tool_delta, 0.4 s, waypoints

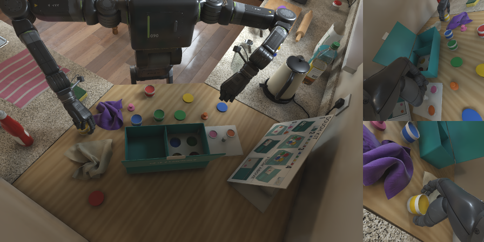R -318 951 527, -14 95 -28, 89 0 -46, 64, tips 15 7 125, 23 87 126, 6 85 126, -10 40 66, -22 39 60. L 279 795 623, -7 100 -6, 78 9 61, 0, tips 21 -44 80, 17 -47 124, 6 -44 75, -10 -40 67, -22 -39 60. Base. Camera 988, 10 85 52, 99 -12 0

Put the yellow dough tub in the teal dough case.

R500500500500500500491t500503500i500495500m500492500r500500499l501500500 L499500500500500500500t500500500i500500500m500500500r500500500l500500500 B500500500
